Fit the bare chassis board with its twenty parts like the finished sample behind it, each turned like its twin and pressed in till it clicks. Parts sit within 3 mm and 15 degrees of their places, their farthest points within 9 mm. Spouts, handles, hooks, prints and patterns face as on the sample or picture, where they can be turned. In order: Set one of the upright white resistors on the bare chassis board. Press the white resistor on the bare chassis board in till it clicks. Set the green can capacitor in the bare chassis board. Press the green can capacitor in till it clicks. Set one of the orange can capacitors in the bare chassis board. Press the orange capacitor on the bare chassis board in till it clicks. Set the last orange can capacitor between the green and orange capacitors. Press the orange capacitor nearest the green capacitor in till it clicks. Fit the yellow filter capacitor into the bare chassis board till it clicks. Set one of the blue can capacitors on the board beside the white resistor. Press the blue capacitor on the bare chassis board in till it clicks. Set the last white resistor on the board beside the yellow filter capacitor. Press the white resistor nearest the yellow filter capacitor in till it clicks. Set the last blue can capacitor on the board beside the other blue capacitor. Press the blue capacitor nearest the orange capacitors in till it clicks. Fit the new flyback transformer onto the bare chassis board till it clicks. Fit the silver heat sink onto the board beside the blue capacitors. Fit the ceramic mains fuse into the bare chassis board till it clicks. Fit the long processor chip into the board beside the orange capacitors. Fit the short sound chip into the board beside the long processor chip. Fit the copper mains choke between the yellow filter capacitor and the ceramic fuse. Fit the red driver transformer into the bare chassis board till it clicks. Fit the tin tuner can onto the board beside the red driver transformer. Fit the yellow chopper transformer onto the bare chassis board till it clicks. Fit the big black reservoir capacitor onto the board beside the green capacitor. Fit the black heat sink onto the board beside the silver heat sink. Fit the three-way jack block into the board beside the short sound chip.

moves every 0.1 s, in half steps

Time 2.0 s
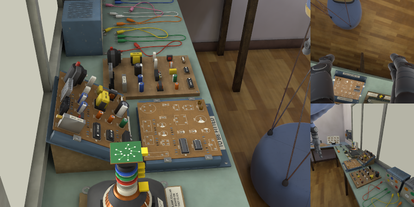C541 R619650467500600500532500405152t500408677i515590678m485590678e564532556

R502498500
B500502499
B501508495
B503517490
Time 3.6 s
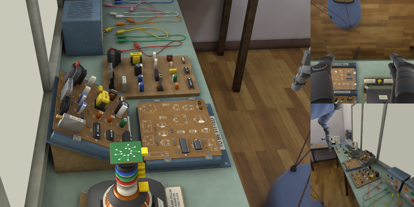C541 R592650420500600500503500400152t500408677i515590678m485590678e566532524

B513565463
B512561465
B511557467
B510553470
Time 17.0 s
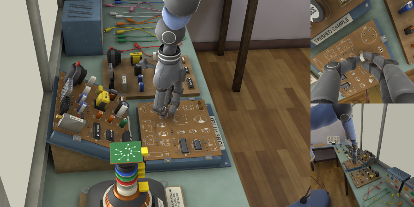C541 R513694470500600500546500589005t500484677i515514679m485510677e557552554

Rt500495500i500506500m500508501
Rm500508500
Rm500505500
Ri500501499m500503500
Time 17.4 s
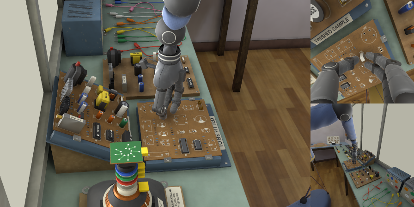C541 R513694470500600500546500589015t500480677i515519678m485518678e557552554

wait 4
R502496498
R502490498
R502484498
R502478498
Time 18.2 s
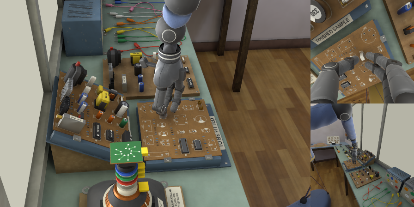C541 R513692470500600500546500589016t500480677i515519678m485518678e557551554

R500474496
R499476490
R501482484
R501490480e497494482
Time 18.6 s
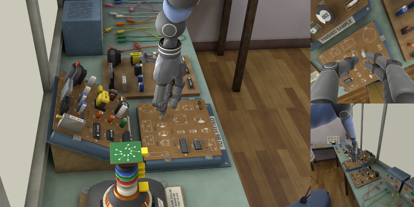C541 R512688469500600499546500589016t500480677i515519678m485518678e558549553

R501496482
R501502490
R502506496
R502508500
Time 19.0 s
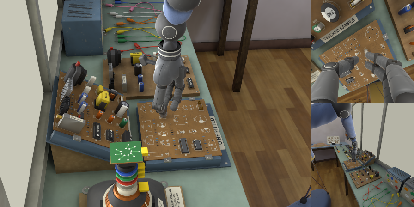C541 R512688466500600500546500589015t500480677i515518677m485518678e557548551

R504514502i500501501
R504516502
R504518502i500504503
Ri500504504
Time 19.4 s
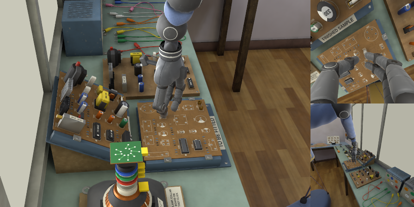C541 R513689467500600500546500589014t500480677i515515675m485518678e557549551

R502516498i500505505
Ri500506506
Ri500507506
Ri500508506
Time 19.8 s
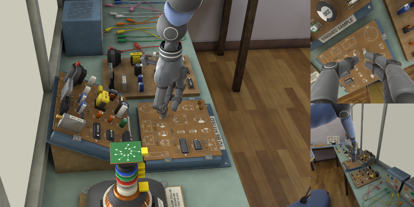C541 R513689467500600501546500589014t500480677i515515676m485518678e557549551

R502512498t500496500i500513506m500504500
R502500498i500515506
R504488506i500515506
R507478520498502500500i500515505
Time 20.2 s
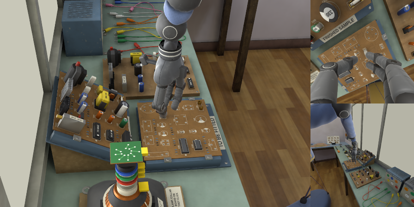C541 R513688467500600500546500589021t500477677i515519678m485521678e558548552

R511480543498512500500i500506501
R514492573500526500500i500495497
R520504599500538500500i500493496e529512586
R521512613500544500500i500494497e536516598
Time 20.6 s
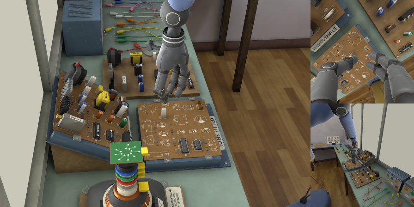C541 R516687483500600500561500579025t500476677i515525679m485522678e563548567

R521516619500548500500e540522602
R521518619500550498500e544524598
R521516613502546500500
R520516601502542500500
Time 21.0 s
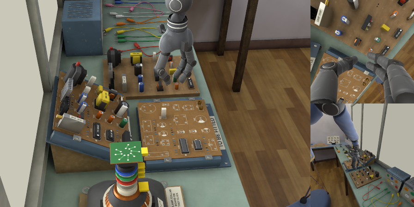C541 R520691510500600499585501552023t500476677i515522678m485522678e573552589

R515518581502532500500
R511522553502518500500
R508518528
R502508508
